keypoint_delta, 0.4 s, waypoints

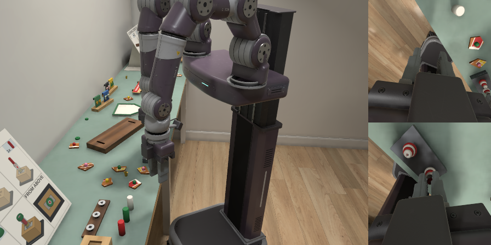R -116 610 1047, 0 100 0, -84 0 53, 11. L -70 556 737, -1 100 0, -65 0 76, 32. Base. Camera 678, 0 46 89, 100 -1 0

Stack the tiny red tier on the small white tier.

R500505500491500505510500493 L500500500 B500500500
